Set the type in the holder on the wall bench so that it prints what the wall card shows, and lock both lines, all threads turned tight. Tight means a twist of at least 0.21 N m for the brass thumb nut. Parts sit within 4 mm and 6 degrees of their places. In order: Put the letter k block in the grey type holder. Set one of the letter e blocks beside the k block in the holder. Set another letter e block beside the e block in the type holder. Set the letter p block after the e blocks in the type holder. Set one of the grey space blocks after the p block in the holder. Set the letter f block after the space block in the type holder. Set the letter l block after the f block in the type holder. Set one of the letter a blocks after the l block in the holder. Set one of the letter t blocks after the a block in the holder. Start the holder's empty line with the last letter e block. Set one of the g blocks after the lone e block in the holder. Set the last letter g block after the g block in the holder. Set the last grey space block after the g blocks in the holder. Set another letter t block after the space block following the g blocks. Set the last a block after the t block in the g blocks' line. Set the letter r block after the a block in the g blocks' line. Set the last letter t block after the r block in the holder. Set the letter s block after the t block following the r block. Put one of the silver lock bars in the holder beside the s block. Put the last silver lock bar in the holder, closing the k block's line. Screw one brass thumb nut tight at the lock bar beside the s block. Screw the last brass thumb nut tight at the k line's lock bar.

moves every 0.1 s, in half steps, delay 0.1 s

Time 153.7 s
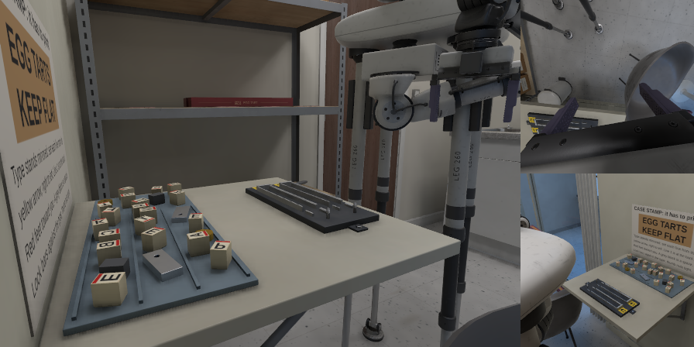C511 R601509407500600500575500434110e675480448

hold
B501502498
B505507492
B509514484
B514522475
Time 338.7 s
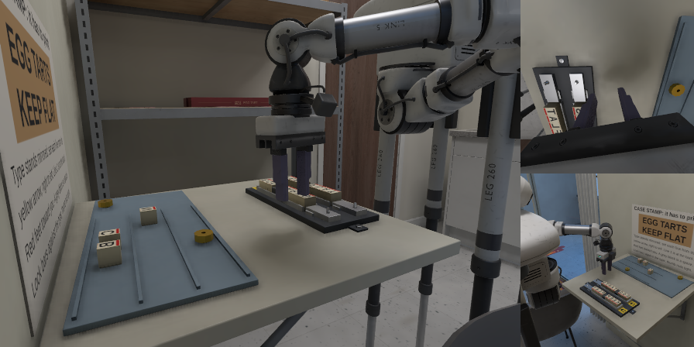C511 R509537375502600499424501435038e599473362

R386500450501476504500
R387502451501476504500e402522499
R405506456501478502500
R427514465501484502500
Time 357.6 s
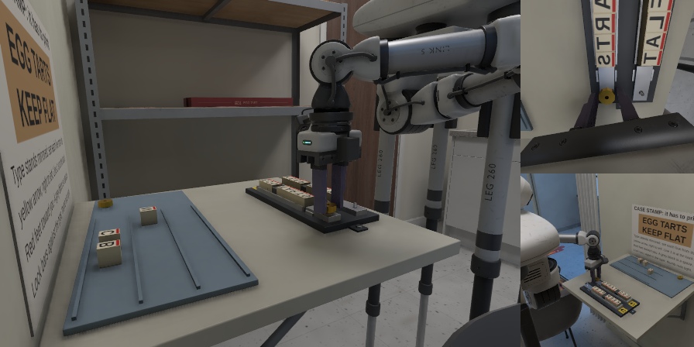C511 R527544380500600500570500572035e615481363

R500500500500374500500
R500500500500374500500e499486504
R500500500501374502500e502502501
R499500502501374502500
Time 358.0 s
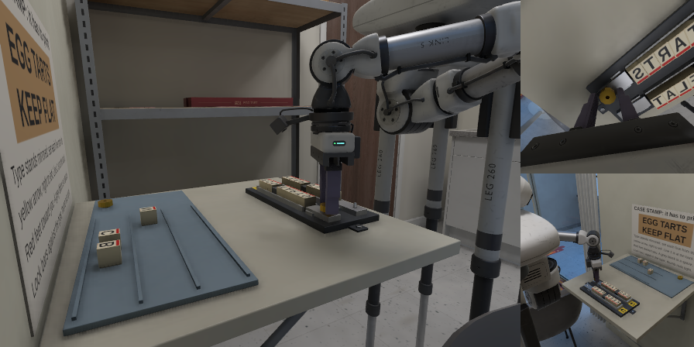C511 R527544380500600500489500599035e615474365

R500500500500374500500e502502499
R500500500500374500500e498502499
R500500500500376500500e498502499
R500500500500376500500e500500500
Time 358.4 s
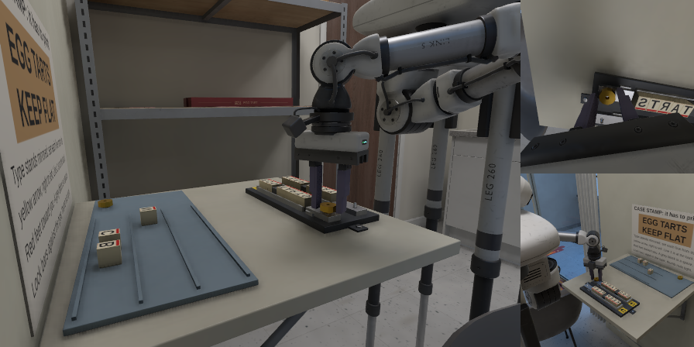C511 R527544380500600500416500554035e616475365

R500500500500374500500e500498500
R500500500500374500500e501508496
R500500500500374500500
R500500500502378501486e498480508
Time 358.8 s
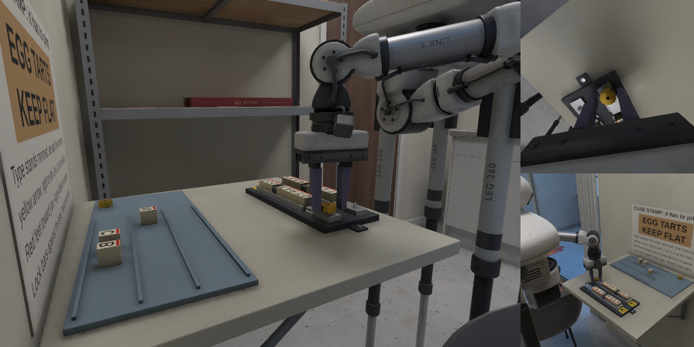C511 R527544380500600500405500469035e615475365

R500500500500394500500
R500500500500418500500
R500500500500454500500
R500500500500490500500
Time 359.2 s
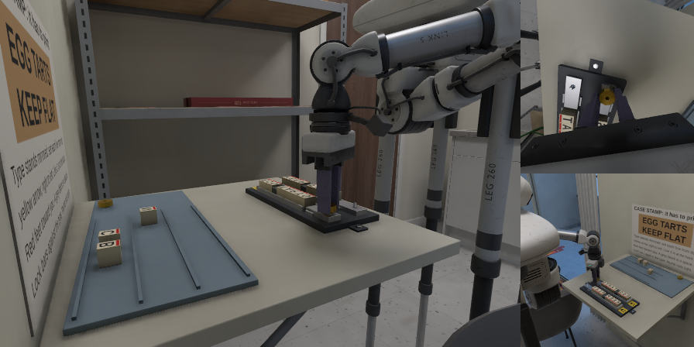C511 R527544380500600500446500416027e615469367

R500500500500528500500
R500500500500558500492
R500500500500588500500e504538487
R500500500500612500500
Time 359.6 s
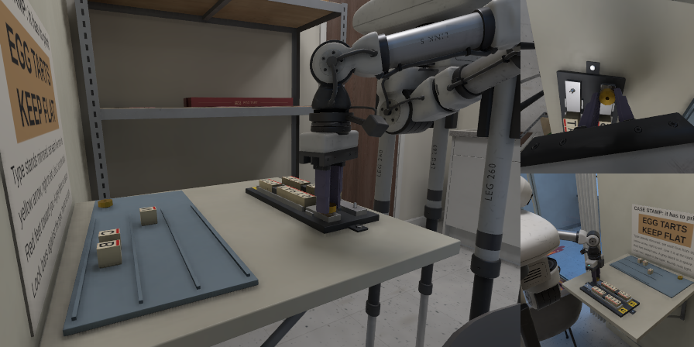C511 R527544380500600500427500431027e615470366

R500500500500624500500
R500500500500626500500
R502500501500624500500
R502500501500624500500
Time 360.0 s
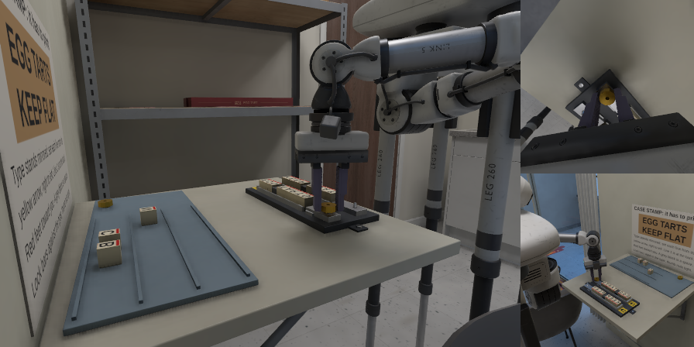C511 R527544380500600500401500511027e616479364

R502500501498626499500
R502500501498626499500e497540491
R502500501498626499500
R502500501501626498500
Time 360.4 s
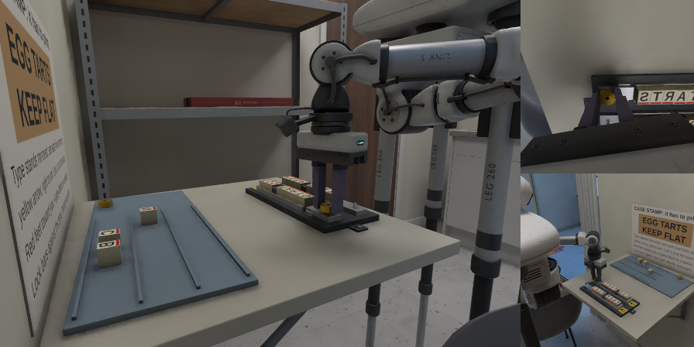C511 R527544380500600500445500584027e615486362

R502500499501626498500
R502500499498626499500
R502500499498624499500
R502500499498624499500
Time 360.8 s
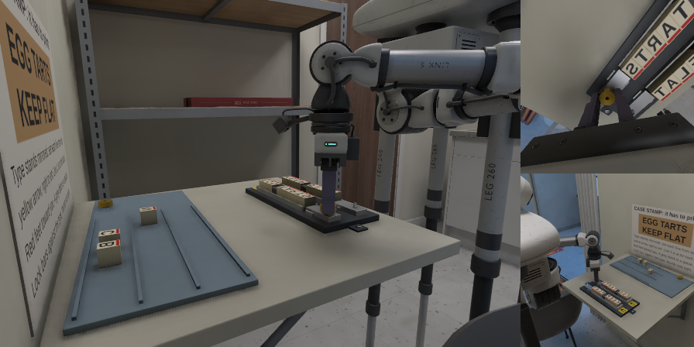C511 R527544380499600500531500595027e615493361

R502500499498626499500
R502500499498626499500
R502500499498626499500e498492501
R502500499498626499500
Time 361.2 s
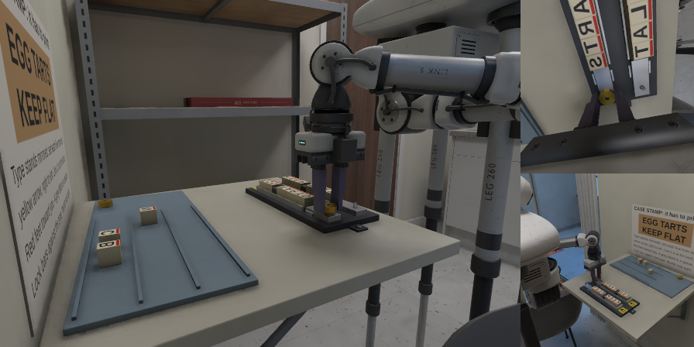C511 R527544380499600501593500536027e614498360

R502500499498624499500
R502500499498624499500
R501500498498626499500e502490501
R501500498498626499500e501476502
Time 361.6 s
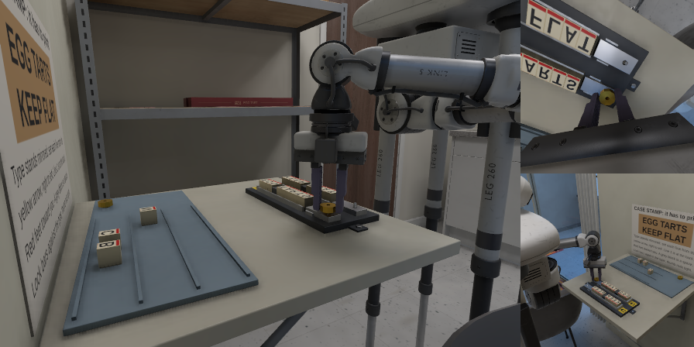C511 R527544380500600501587500451027e614499360

R501500498498626499500
R501500498498622499510
R501500498498606499509
R501500498498582499500
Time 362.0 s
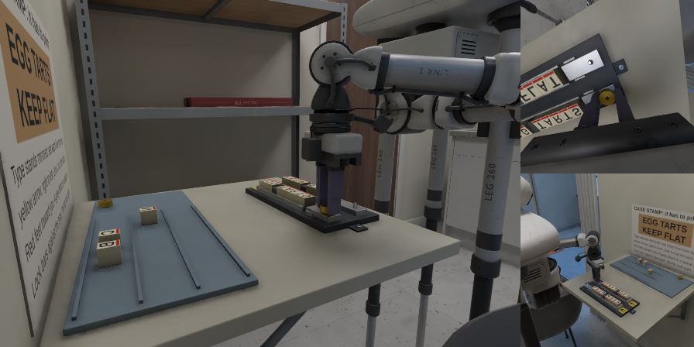C511 R527544380500600501518501402027e614498360

R501500498498548501500
hold
hold
hold
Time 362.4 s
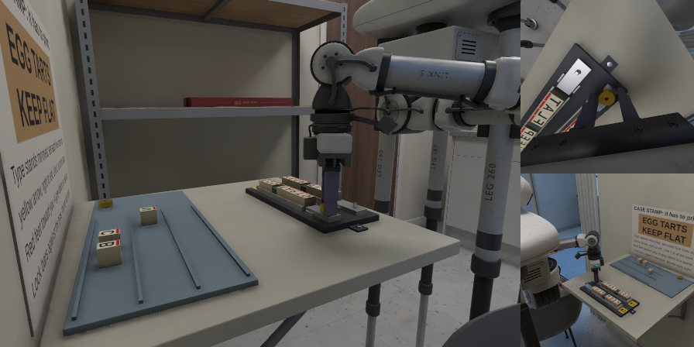C511 R527544380499600500489500401036e614500360

hold
hold
R500500500500470500500
R500500500500438500500
R500500500502406501500
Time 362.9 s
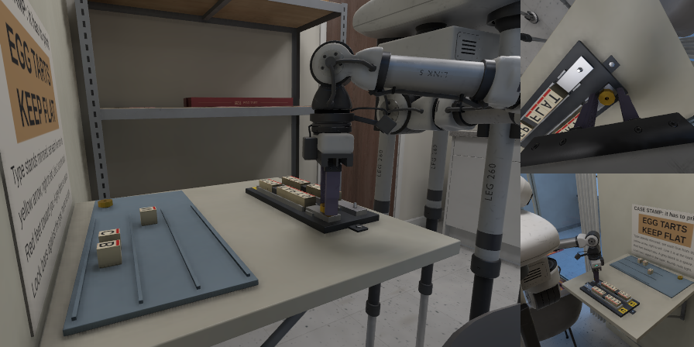C511 R527544380500600499503499400036e614500360

R500500500502388501500
R500500500502378501500
R500498500500376500500
R499498502500374500500
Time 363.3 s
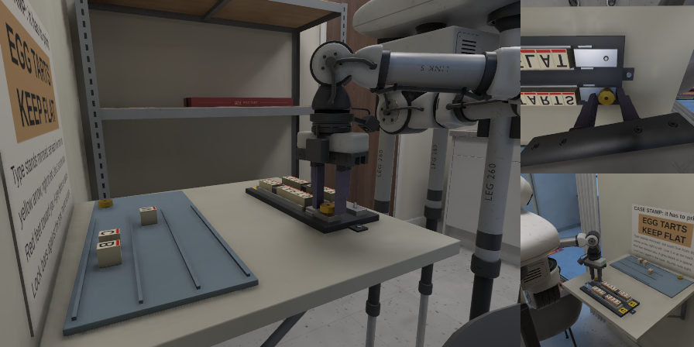C511 R527544380500600500573500431036e615495360

R500500500500374500500
R500502500502374501500
R500500500502374501500
R500498500501374502500
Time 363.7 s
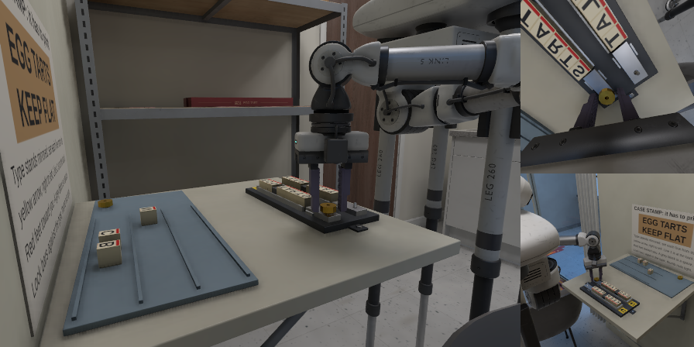C511 R527544380500600500599500513036e615489361

R500500500499376502500
R502500501500376500500
R500500500502374501500
R500500500502374501500
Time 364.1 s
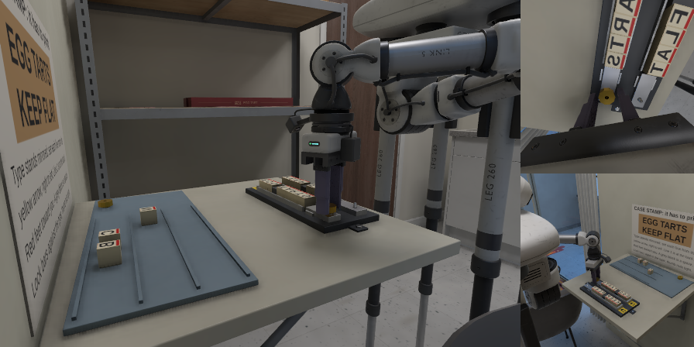C511 R527544380500600500552500585036e616482363

R500500500500374500500
R500500500500376500500
R500500500499376502500e498486506
R500500500499374502500e502502501
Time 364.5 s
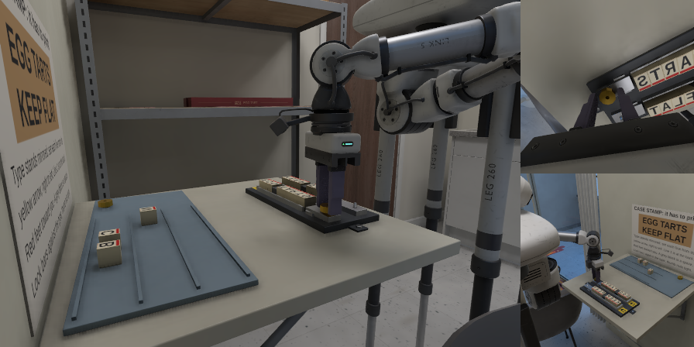C511 R527544380500600500467500594036e615474365

R500500500502374501500e500502500
R500500500502374501500e499506498
R500500500500374500500
R500500500500376500500e496504499
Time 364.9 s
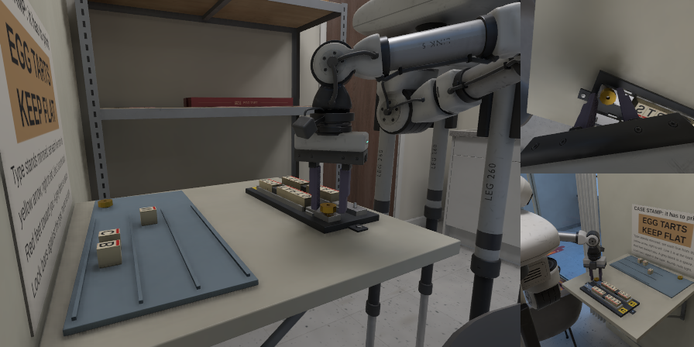C511 R527544380500600500406500534036e616475365

R500500500500376500500e501506498
R500500500500374500500
R500500500500378500486e497472510
R500500500500394500500e500500500
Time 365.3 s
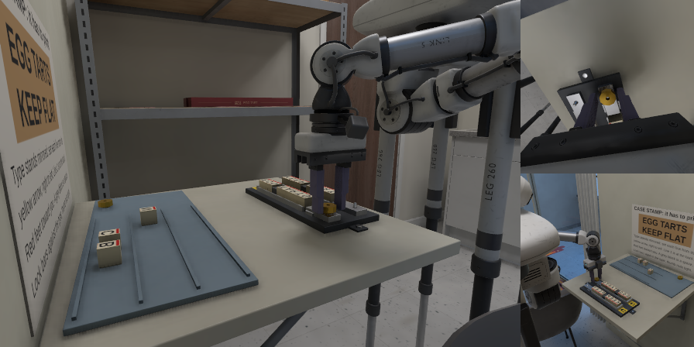C511 R527544380500600500414500448036e615474365

R500500500500418500500
R500500500500454500500e501506498
R500500500500490500500
R500500500500528500500
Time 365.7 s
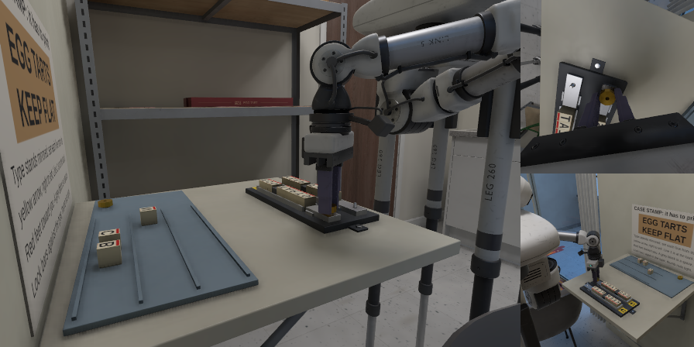C511 R527544380500600500448500415027e615473366

R500500500500558500492
R500500500500590500500
R500500500500612500500
R500500500500622500500
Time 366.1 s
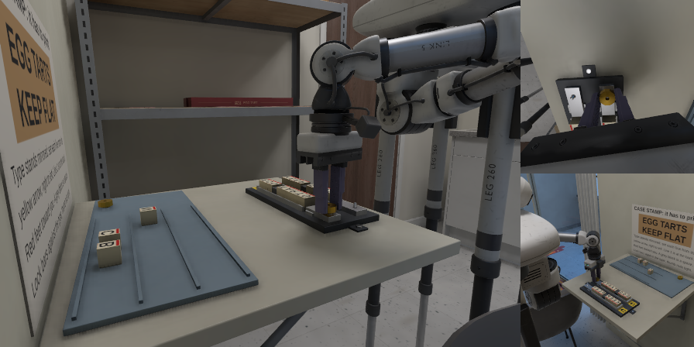C511 R527544380500600500415500448027e616477364

R500500500500624500500
R502500501500626500500e502522494
R502500501498626499500
R502500501498626499500
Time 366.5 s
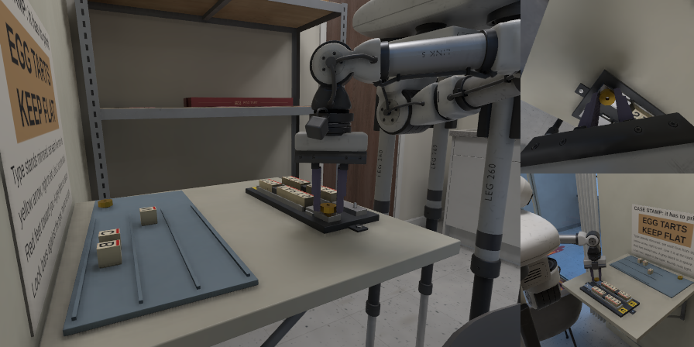C511 R527544380500600500405500533027e616483363

R502500501500626500500
R502500501501626498500
R504500501499626498500
R504500499498624499500
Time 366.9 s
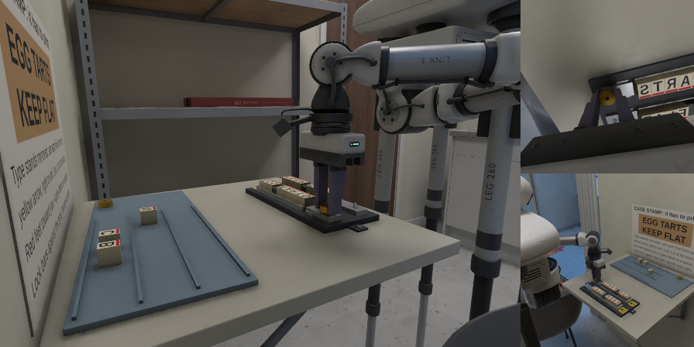C511 R527544380499600500466500594027e615488361

R504500499498624499500
R504500499499626498500e495532494
R502500499499626498500
R502500499498626499500
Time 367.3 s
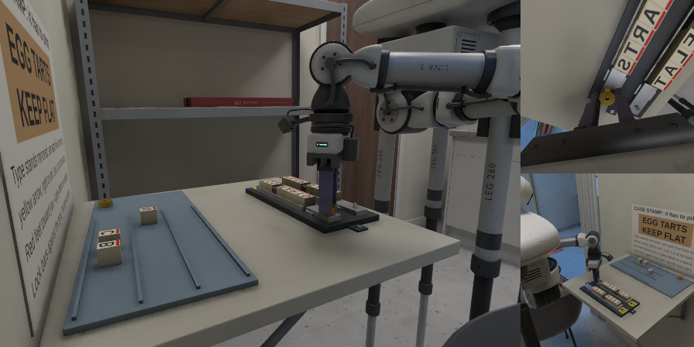C511 R527544380499600500551500586027e615495360

R502500499498624499500
R503500497498624499500e500506500
R503500497498626499500
R503500497498626499500e503480503
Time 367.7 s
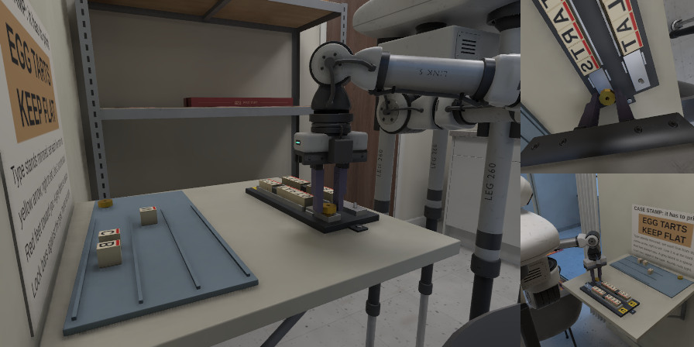C511 R527544380500600501599500515027e614499360

R501500496498626499500e501478502
R501500496498624499500
R501500496498624499500
R501500498498626499500
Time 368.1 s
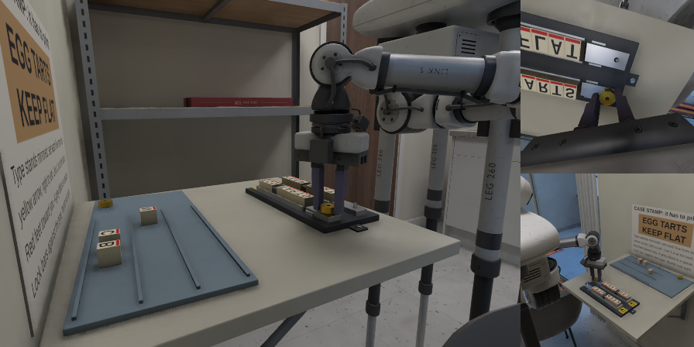C511 R527544380500600501574501433027e614497360

R501500498498622501510
R501500498498606501508
R501500498498582499500
R501500498498548499500
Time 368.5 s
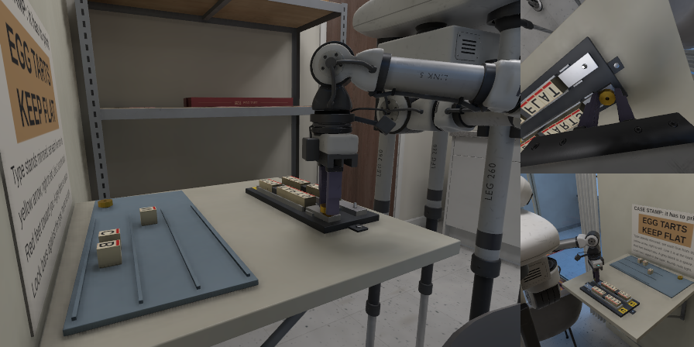C511 R527544380500600500503500400035e614502360

hold
hold
R500500500500500500500
hold
hold
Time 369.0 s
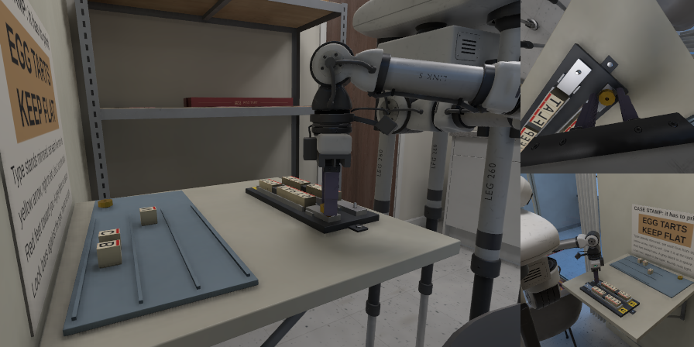C511 R527544380500600500489500401035e613502359

R500500500500470500500
R500500500500438500500
R500498500500408500500
R499500502500390500500
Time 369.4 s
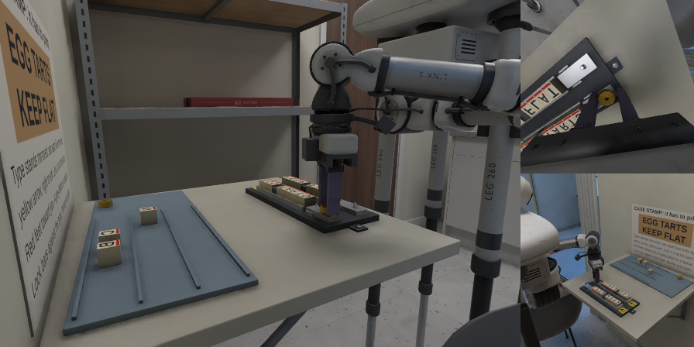C511 R527544380500600500517500401035e614501360

R500500500500380500500
R500500500502376501500
R500500500501376502500
R500500500500376500500
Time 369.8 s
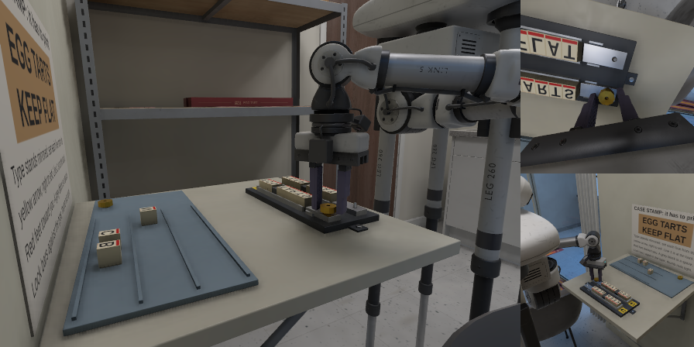C511 R527544380500600500585500448035e614496360

R500500500500378500500
R500500500500378500500
R500500500501376502500
R500498500501376502500
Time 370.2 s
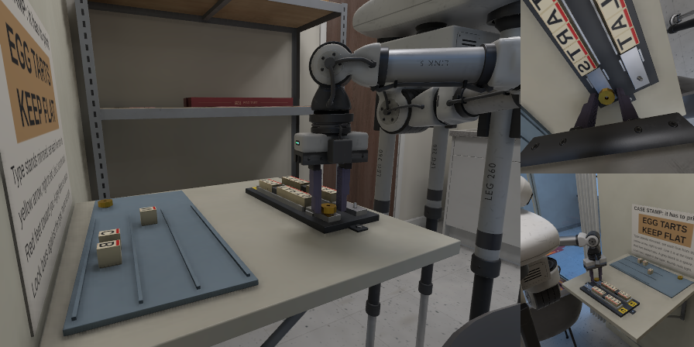C511 R527544380500600500595500531035e615491361

R500500500500376500500
R500500500500378500500e498474506
R500500500500378500500
R500500500501376502500
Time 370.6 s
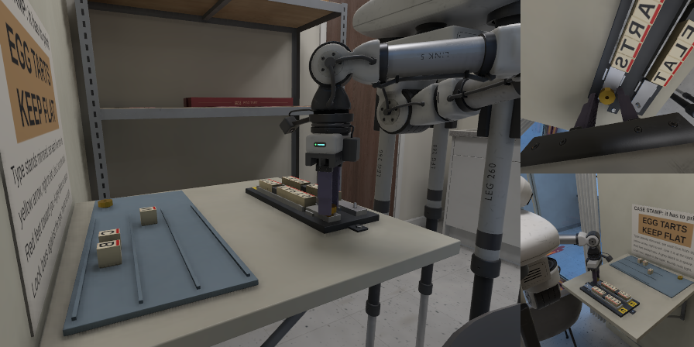C511 R527544380500600500537500593035e615485362

R500500500502376501500
R500500500500378500500
R500500500500378500500
R499500502499380502483
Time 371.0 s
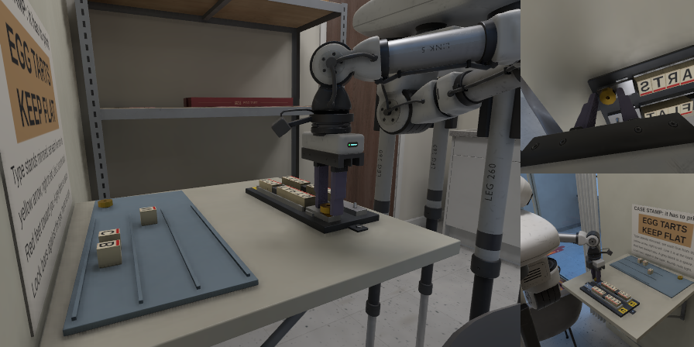C511 R527544380500600500453500588035e615478364

R500500500499396502500e503492503
R500500500500418500500e502516494
R500500500502456501500
R500500500500490500500
